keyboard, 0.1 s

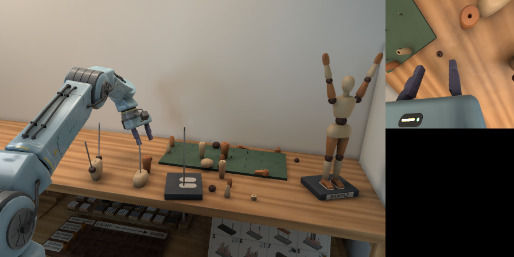R -186 453 1094, 34 91 -24, -57 0 -82, 52. Camera 541, 1 34 94, 100 -2 0

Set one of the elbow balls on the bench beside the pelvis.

> d4 f9 w4 q1
